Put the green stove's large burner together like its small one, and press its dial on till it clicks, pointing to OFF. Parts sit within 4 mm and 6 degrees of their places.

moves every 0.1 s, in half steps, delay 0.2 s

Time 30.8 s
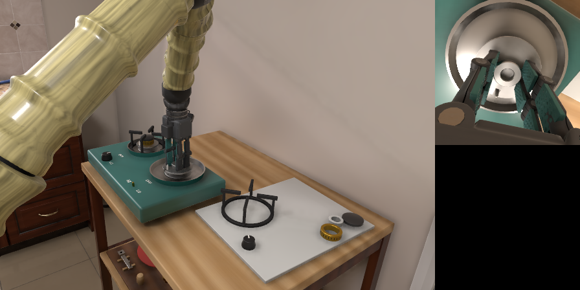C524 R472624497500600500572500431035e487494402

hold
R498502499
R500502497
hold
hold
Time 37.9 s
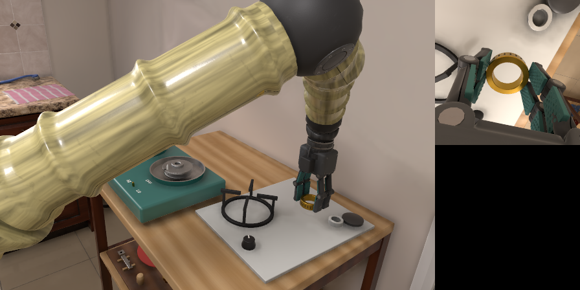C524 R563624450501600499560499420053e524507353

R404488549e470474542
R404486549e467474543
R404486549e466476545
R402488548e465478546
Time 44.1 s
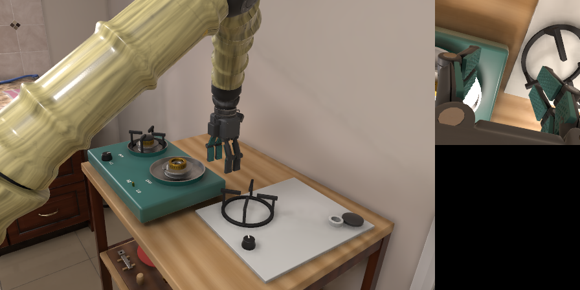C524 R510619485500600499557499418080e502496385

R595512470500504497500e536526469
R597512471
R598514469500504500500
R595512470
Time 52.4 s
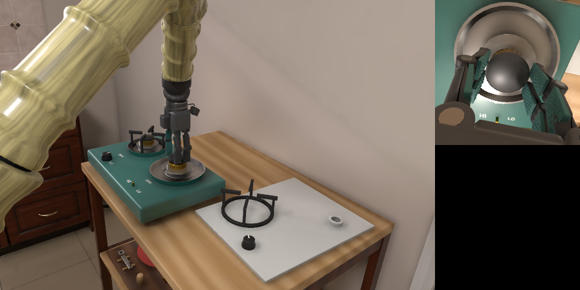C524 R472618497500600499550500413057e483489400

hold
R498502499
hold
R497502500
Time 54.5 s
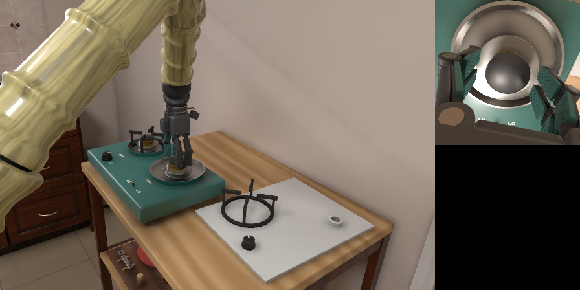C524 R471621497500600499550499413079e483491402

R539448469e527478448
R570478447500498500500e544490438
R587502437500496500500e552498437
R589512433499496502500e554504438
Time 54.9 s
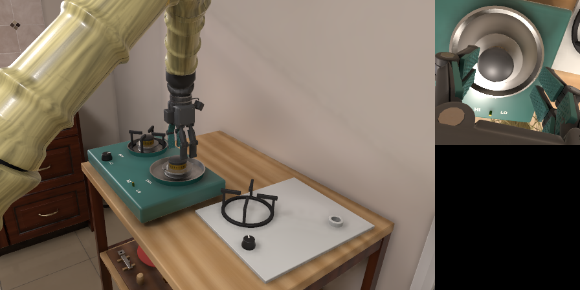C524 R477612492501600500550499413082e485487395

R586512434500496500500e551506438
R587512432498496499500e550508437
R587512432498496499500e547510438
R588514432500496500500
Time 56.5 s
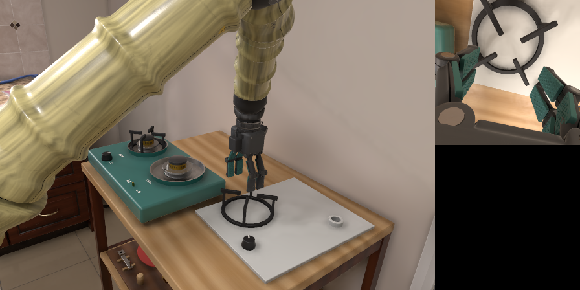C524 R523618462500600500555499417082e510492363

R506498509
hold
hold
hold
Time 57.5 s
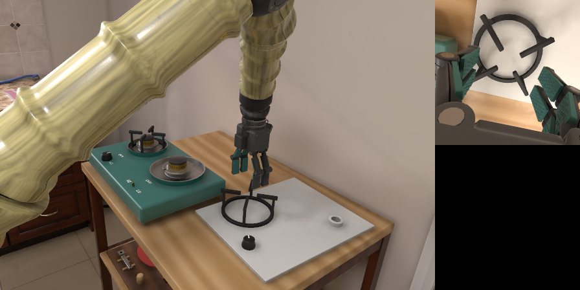C524 R526618465500600500555500416082e510494366

hold
hold
R499522502e507512507
R500544500e511522515
R500552500e509522519
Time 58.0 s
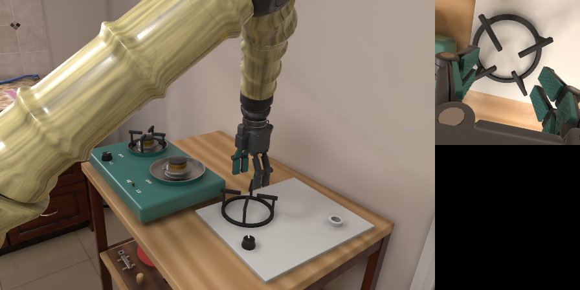C524 R526618465500600500555500416082e510494366

R500542500e506518516
R498530499e506514512
R497518500e504510508
R499510502
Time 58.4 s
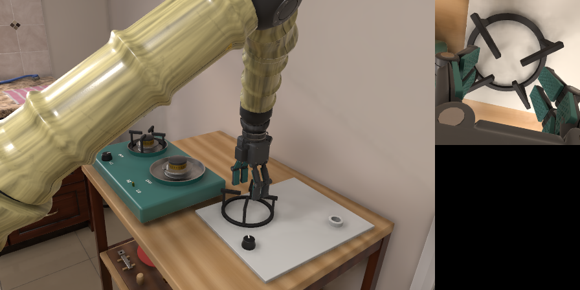C524 R526627465500600499555499416082e512498370

R500504500
R499498502
R497498500500500500465
hold
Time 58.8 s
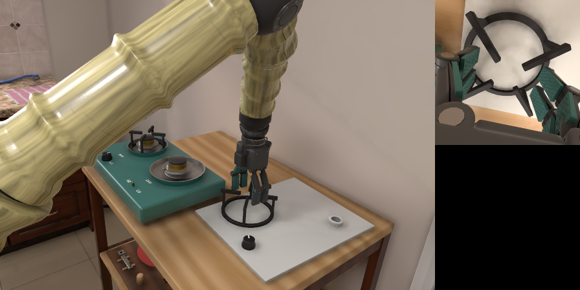C524 R526631465500600499555499416082e513500371

hold
hold
R501498498
hold
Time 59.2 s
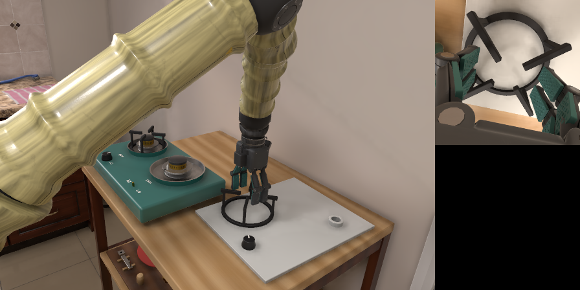C524 R526631465500600499555499416081e513500371

hold
R498500503
hold
hold
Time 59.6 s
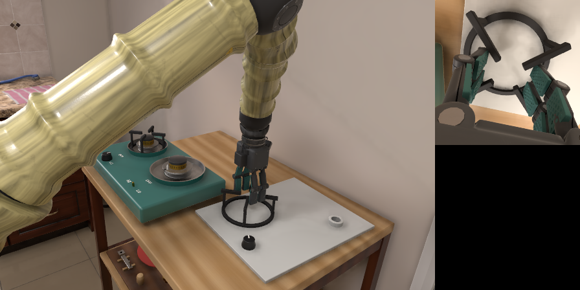C524 R526631465500600499555499416061e513500371

hold
hold
R500482500
R497462500
R493432503e490472476
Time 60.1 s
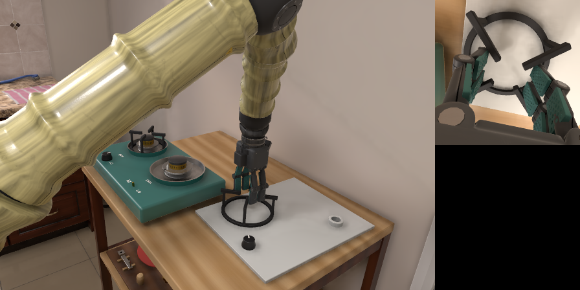C524 R526631465500600499555499416061e513500371

R483412507e483464476
R463408521e474460489
R441420534500498500500e465462507
R426438546500496500500e459468523
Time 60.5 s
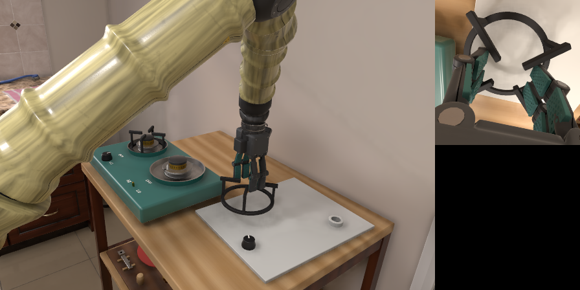C524 R525619466500600500555500416061e510494367

R416454549e458474534
R412464551500496500500e458478541
R409470553e458482546
R409476553500496500500e456486548
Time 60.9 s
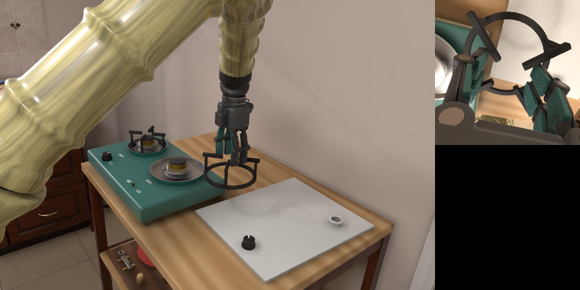C524 R510605475500600499556499417061e502487371

R409480553e455488549
R407484554500496500500e456492552
R409492553e455496554
R419516545e462506554
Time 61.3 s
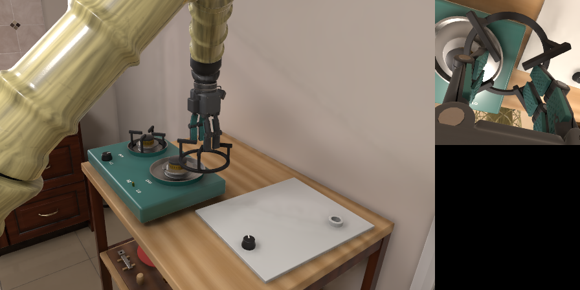C524 R490600486500600499558499419061e492484381

R438540535503498500500
R463552521
R487546508
R498528499
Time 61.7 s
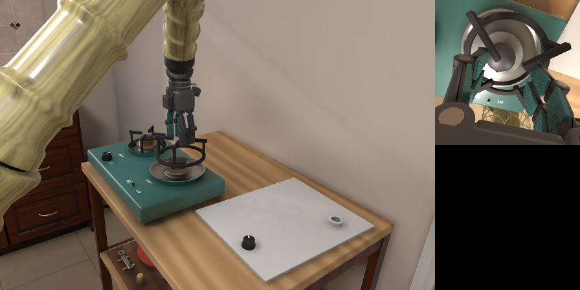C524 R473604496501600499560499420061e484485393

R500514497
hold
R500498500
hold
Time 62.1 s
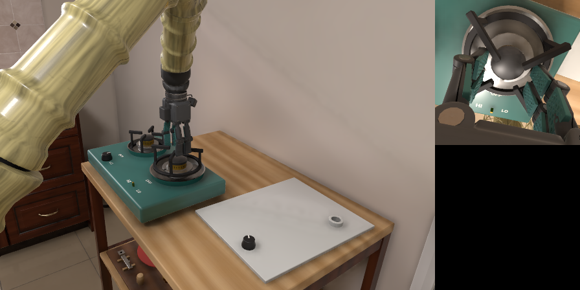C524 R471611497500600500560500420061e483487398

hold
R503504495
R503512495
R502516497e509512504
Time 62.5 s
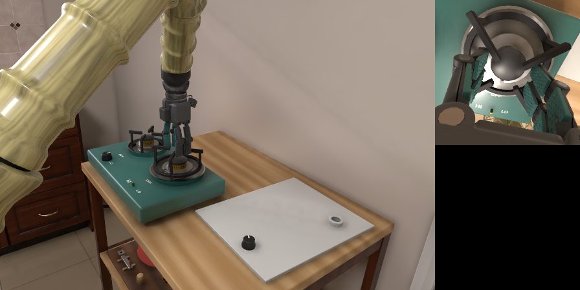C524 R471612497500600500560500420061e483487398

R500516497e508512506
R500512497e504508508
R498508499e500504507
hold
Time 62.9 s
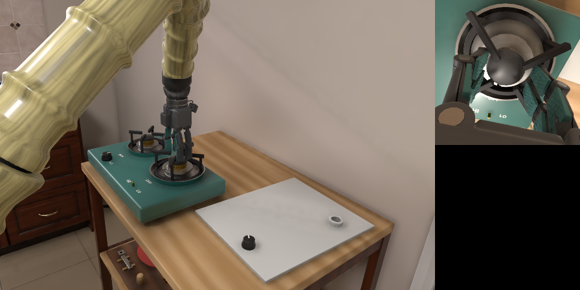C524 R472616496500600500560500420061e485489398

R498500499
R500498500500500500500
hold
hold
R498502499500500500521
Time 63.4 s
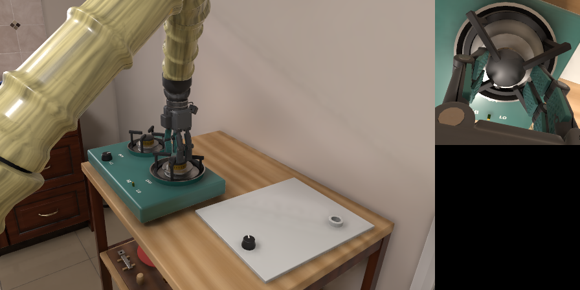C524 R472617497500600500560500420061e485490399

R497502500
hold
R500500500
R501500498
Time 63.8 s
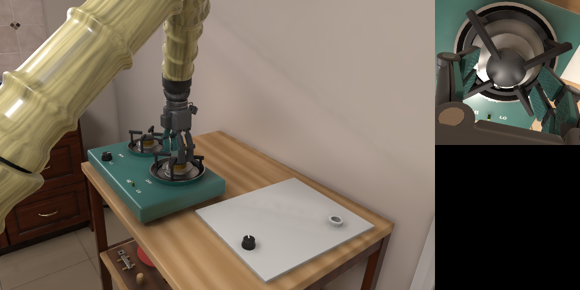C524 R472617497500600500560500420082e485490399

hold
hold
hold
hold
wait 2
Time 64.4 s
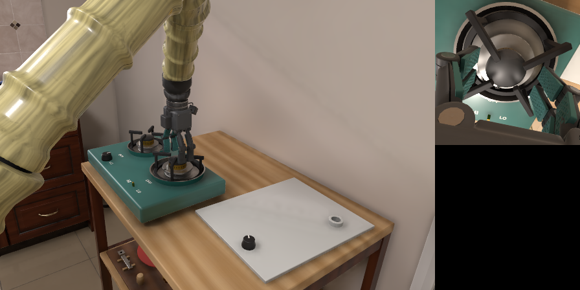C524 R472618496500600500560500420082e485490399

R497500500
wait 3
R501468498
R506442492500498500472
R525444464500488500500e521476446
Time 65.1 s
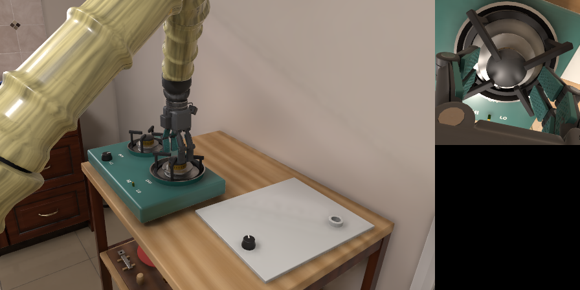C524 R472618497500600500560500420082e485490399

R544468438500478500500e544486431
R559498424500474500500e557498427
R561520421500470500500
R560530420499466502500
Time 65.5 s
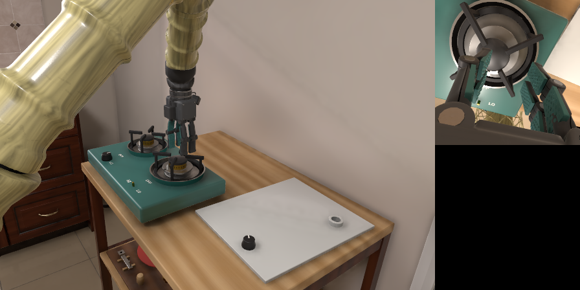C524 R477608489500600500567500425054e489485388

R560530420497462500500e561520428
R561528418498462499500e560524425
R562530416500462500500
R561528418499462502500
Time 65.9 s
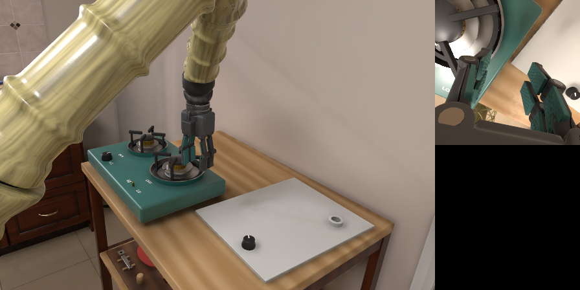C524 R490613472500600500583500444054e502488373

R560528420497460500500e550530420
R560528420498462499500e548532419
R560530420500464500500e545534416
R560530420500466500500e537534416
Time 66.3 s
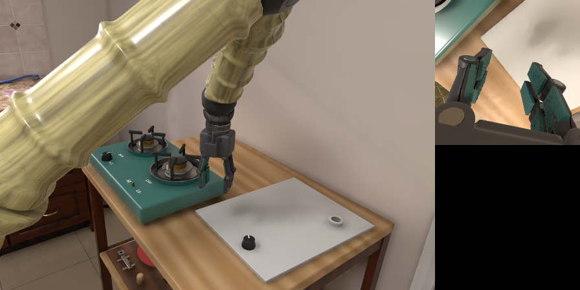C524 R504619454500600500596500471054e514494355

R557530420498470499500e534536418
R550524433498476499500
R541518446498482499500
R527514463498488499500
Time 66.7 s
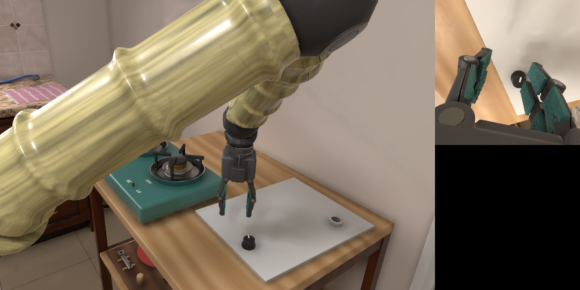C524 R517626436500600500600500496054e523502336

R516508477500494500500
R507502490
hold
R499500502498500499500
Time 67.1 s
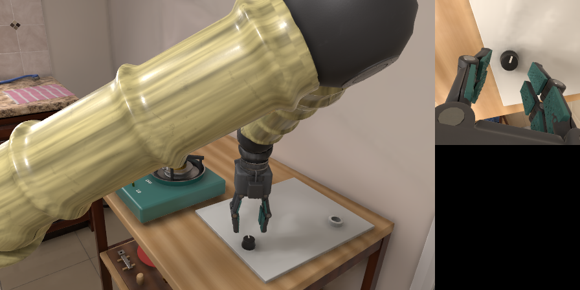C524 R524629427500600500600500507054e526506326

hold
R499502502
R500522503e509514509
R503542507
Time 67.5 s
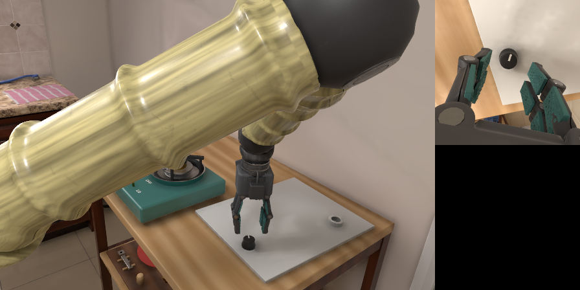C524 R524630427500600499600500507054e526505327

R503548507
R499540504
R497530500
R498520499
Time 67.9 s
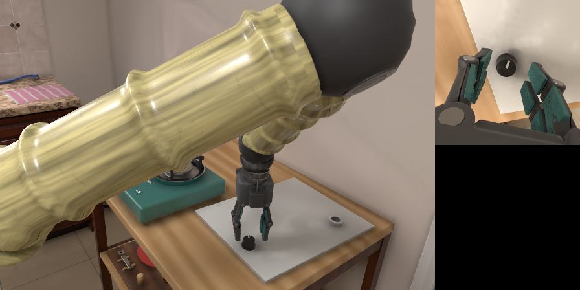C524 R525637428500600499600500507054e527509331

R498510499
hold
hold
R499498502500500500464
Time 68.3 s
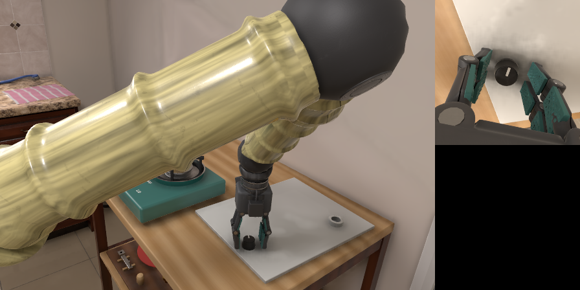C524 R525642428500600499600500507054e528510333

hold
R500500500
R500500497
hold
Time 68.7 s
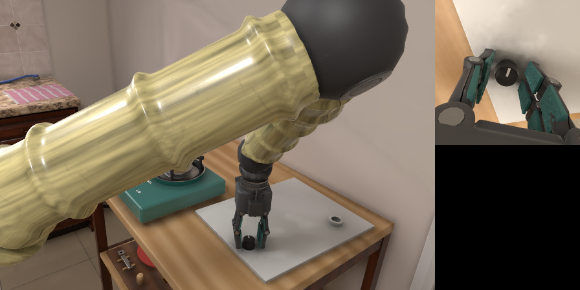C524 R525642428500600499600500507035e528510333

hold
hold
R499482502e499498487
R496462502e494490481
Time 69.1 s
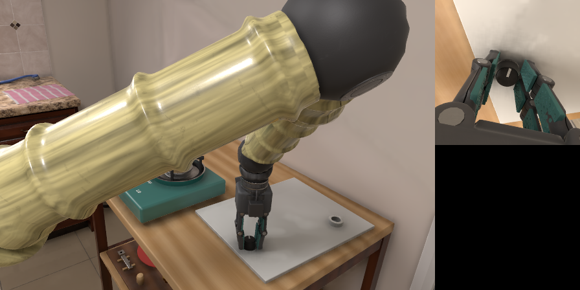C524 R525642428500600499600500507033e528510333

R479444512500504500500e486474492
R458436529500510500500e477462511
R435446542498518499500e471456538
R420462551498524499500e467456560
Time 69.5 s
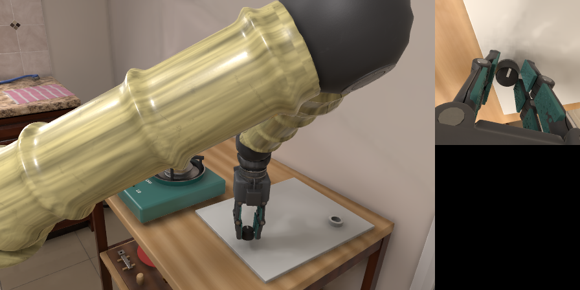C524 R522633429500600500600500504033e527507331

R413470556500526500500e462454571
R413470556502528501500e459456571
R413470556502532501500e456460569
R412470555500534500500e453460570
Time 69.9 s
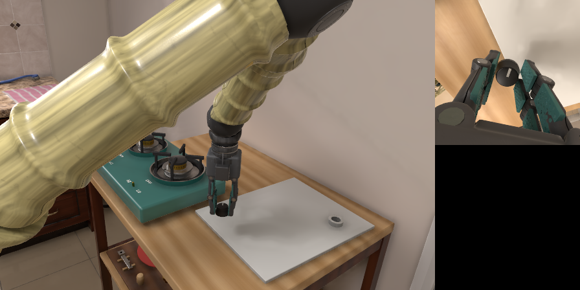C524 R505625441501600499599499486033e519497343

R411470557500534500500
R412470558502534501500
R412472558502534501500e441466566
R413472556500534500500e439470565
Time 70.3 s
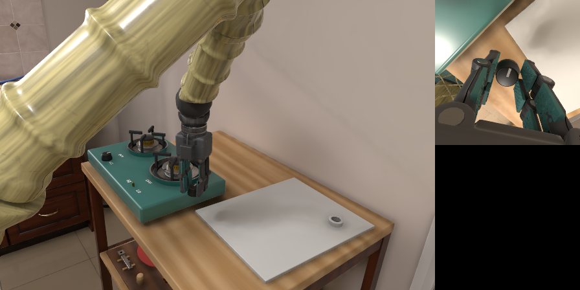C524 R485618453501600499592499462033e508487359

R413470556500532500500e434472561
R412472558502532501500e431472559
R412478558502530501500e432476562
R413488556502528501500e432484565
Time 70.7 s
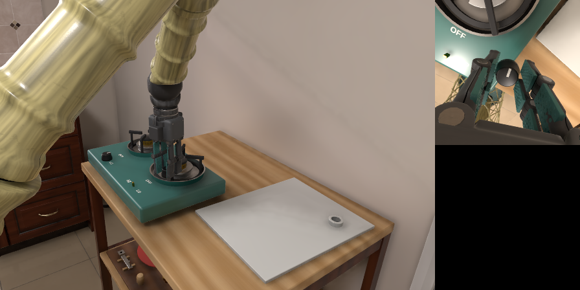C524 R466612465501600499580499440033e493480373

R428522547500526500500e440498568
R446552535500522500500e453514570
R472562519502516501500
R491556506502510501500
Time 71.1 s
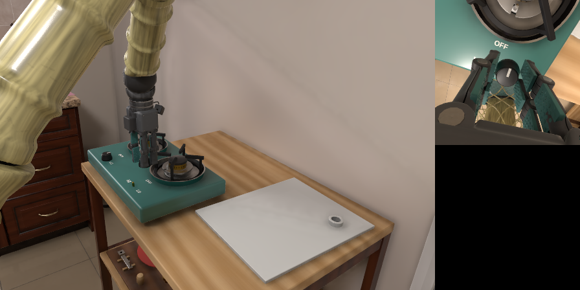C524 R450612475501600499567499426033e478477388

R501536498
R501520498
hold
hold
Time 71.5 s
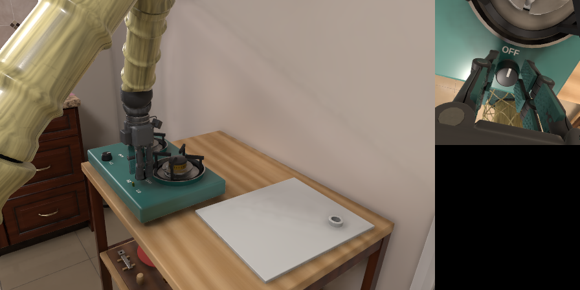C524 R447623478500600499561499421033e474480398

hold
R501500498
hold
hold
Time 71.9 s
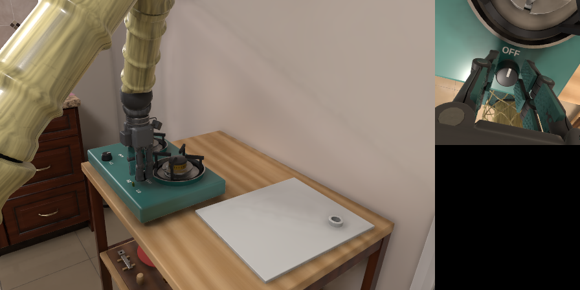C524 R447624478500600499561499421033e473481398

R489500492
R477500484
R474500484
R482502487
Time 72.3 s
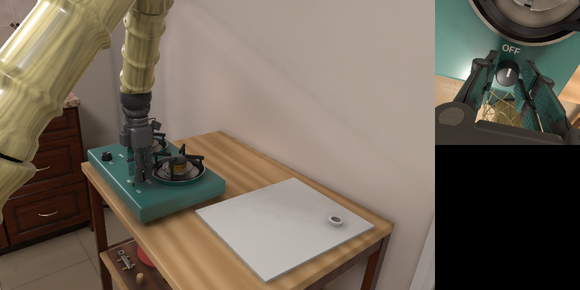C524 R446624477500600499561499421033e473480398

R490502493
R495504497e507504500
R497504498e508506503
R500506500e502504504
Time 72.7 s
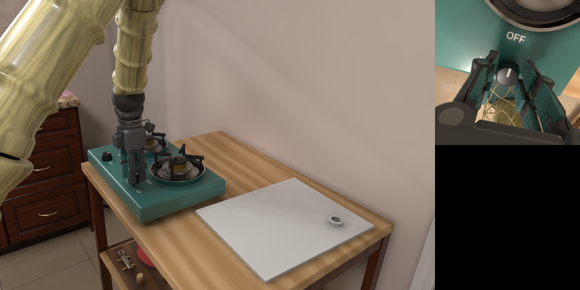C524 R442625475500600499561499421033e470478398

R499508502
R499508502
hold
hold
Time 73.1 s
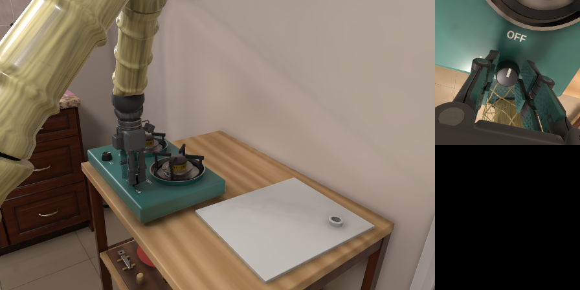C524 R442625474500600499561499421033e471479399

R497506498
R495504497
R498504499
R503502502
R500502503
R497502500
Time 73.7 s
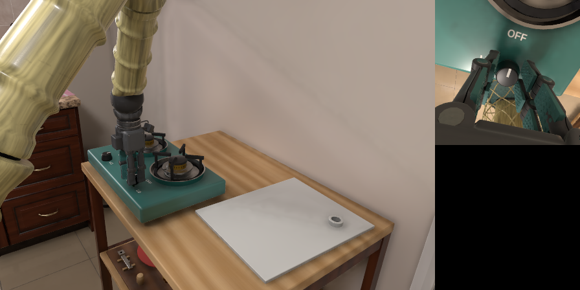C524 R441625474500600499561499421033e470479399

R500502497
R502502497
R503502500
R500504503
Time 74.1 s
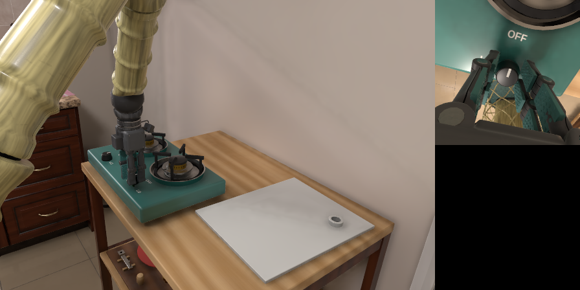C524 R441625474500600499561499421033e470479399

hold
R499506502
R500506500
hold
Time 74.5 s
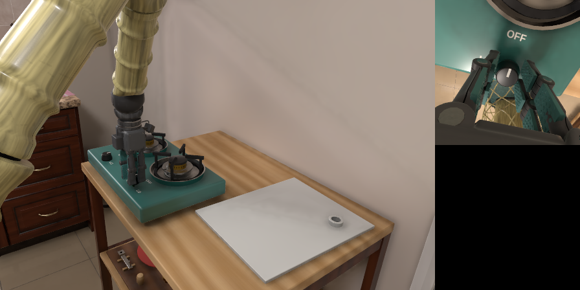C524 R442625474500600499561499421033e471479399

hold
R497504498
hold
R500502500
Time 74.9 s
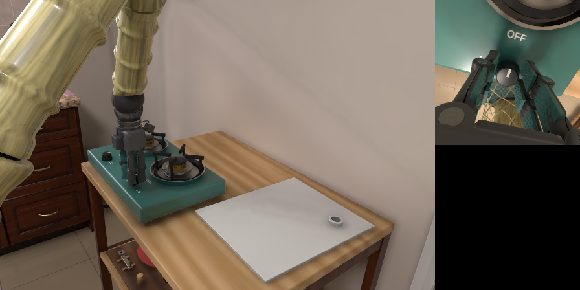C524 R442625474500600499561499421033e471479399

R503502502
R500502503
R497502500
R498502499
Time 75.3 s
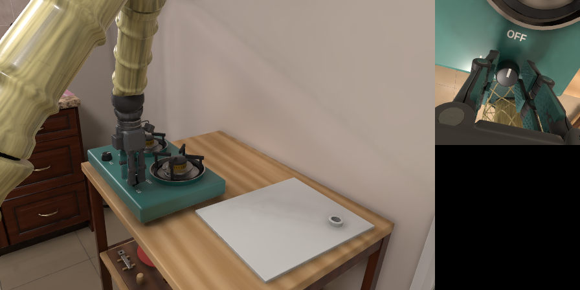C524 R442625474500600499561499421033e471479399

R502502497
R503502500
R499504504
R498504503
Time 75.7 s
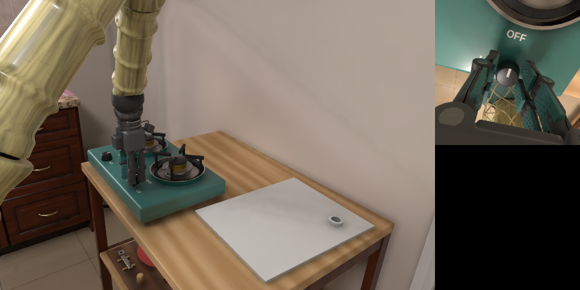C524 R442625474500600499561499421033e470479399

R497506500
R498506499
hold
hold
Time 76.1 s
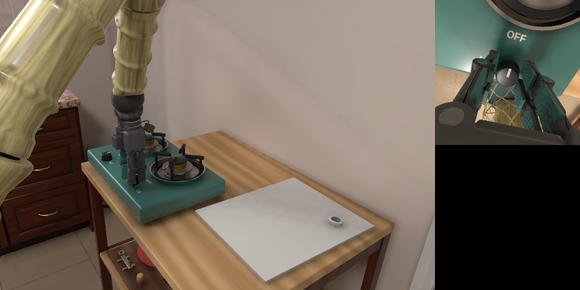C524 R442625474500600499561499421033e470479399

R502498504
R509490509
R518490513e519506494
R523496516
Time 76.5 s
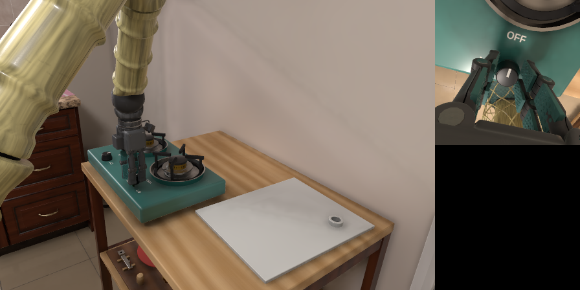C524 R442625475500600499561499421033e470479399

R520500514
R511500508
hold
hold
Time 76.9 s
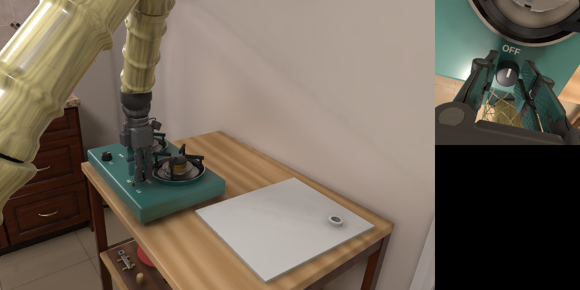C524 R446624478500600499561499421033e474481398

hold
hold
R487500494
R477500484
